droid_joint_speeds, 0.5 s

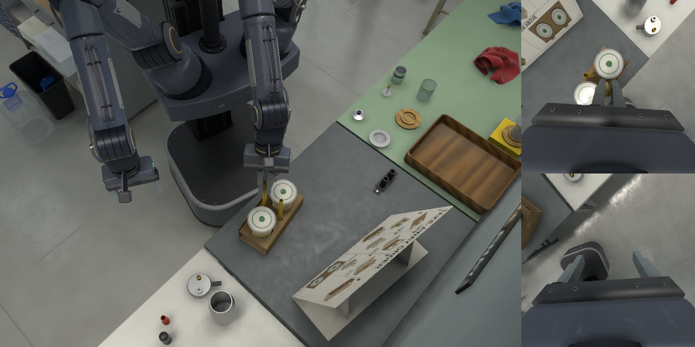R joints 25 14 -1 104 -22 54 1, 384 -411 900, 0 0 -100, -26 -97 0, 90. L joints -61 61 -39 87 33 33 -24, 513 -124 864, 31 -23 -92, -59 -81 0, 10. Torso joints 460. Base. Camera 981 -415 1911, -43 25 -87, 50 87 1

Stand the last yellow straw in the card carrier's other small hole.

[0.00, 0.00, 0.00, 0.00, 0.00, 0.00, 0.00, 0.18, 0.09, 0.10, 0.11, 0.02, 0.04, -0.16, -0.05, 0.92, 0.000, 0.000, 0.000, 0.000]
